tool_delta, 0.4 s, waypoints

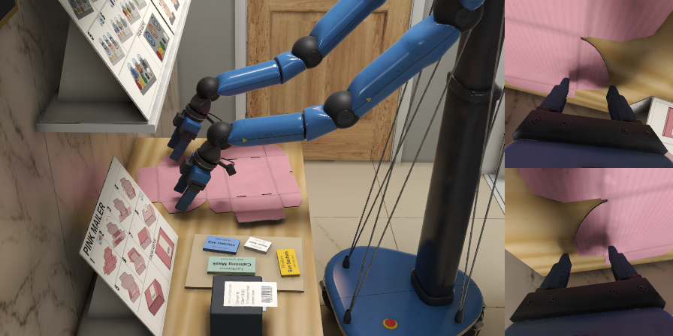R -232 1029 1729, -50 86 -15, 20 -6 -98, 70. L -188 1029 1477, -51 86 -2, 14 6 -99, 70. Base. Camera 1061, 0 53 85, 100 -1 0

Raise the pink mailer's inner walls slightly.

R566478425501520501500 L561538427500519500500 B500500500
